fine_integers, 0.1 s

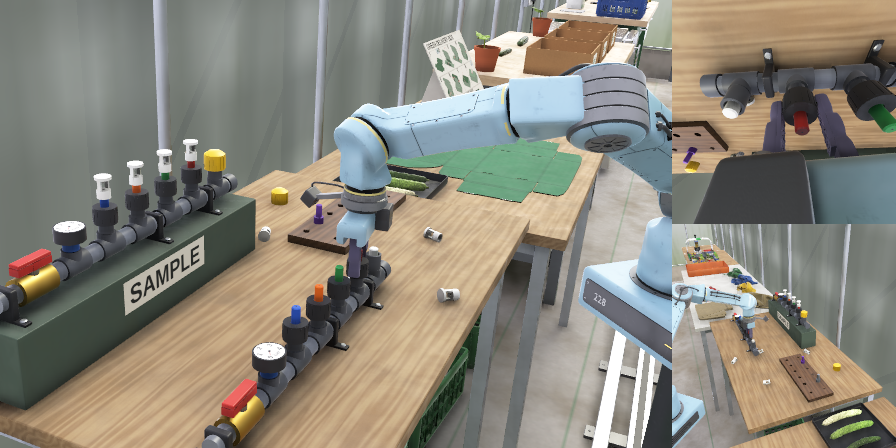R 639 -86 86, 0 0 -100, 60 80 0, 31. Base. Camera 1078 882 571, -35 -86 -37, -93 36 5
63913,-8592,8617,-9845,-29828,3,3111,0,0,0

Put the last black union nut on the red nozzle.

63914,-8588,8618,-9880,-29820,13,2557,-7,-4,0
